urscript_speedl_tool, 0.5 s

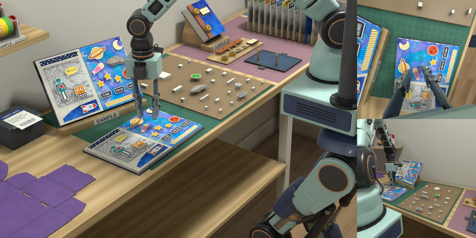R -130 854 1575, 0 100 0, 97 0 -25, 35. Base. Camera 917, -2 49 87, 100 4 0

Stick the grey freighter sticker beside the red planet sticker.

speedl(in_tool([0.211, 0.075, -0.028, 0.00, 0.00, 0.34]), a=5)
rq_move(179)
set_base([0.000, 0.000, 0.000])
